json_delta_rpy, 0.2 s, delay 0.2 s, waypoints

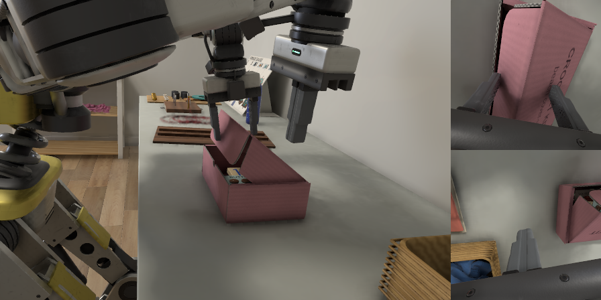R 401 -303 990, -1 11 -99, -24 96 11, 0. L 381 -34 919, 18 1 -98, 98 5 18, 71. Base. Camera 215 -724 1098, 20 93 -30, 98 -18 8

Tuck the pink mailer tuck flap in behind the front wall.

{"right": {"position": {"x": 0.5, "y": 0.2, "z": -0.2}, "rotation": {"roll": -0.3, "pitch": 0.1, "yaw": -0.2}}, "left": {"position": {"x": 7.6, "y": 0.0, "z": -3.8}, "rotation": {"roll": 0.3, "pitch": -5.5, "yaw": 0.1}, "grip": 0.41}, "base": {"forward": 0.1, "left": 0.0, "turn_left": 0.0}}
